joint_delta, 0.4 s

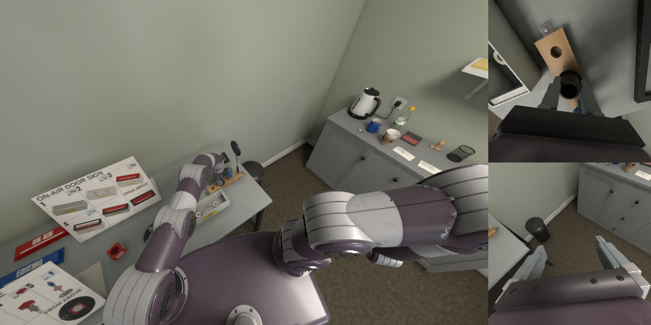R joints 109 3 41 132 96 49 -1, 144 -463 312, 67 -38 -65, -41 -91 10, 94. L joints -23 98 -17 51 -1 48 -82, 562 -22 60, 1 1 -100, 96 -27 0, 35. Torso joints 850. Base. Camera 14 -22 919, 59 -16 -79, -27 -96 0

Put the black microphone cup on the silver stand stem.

L500455501550500494500465 B500500500
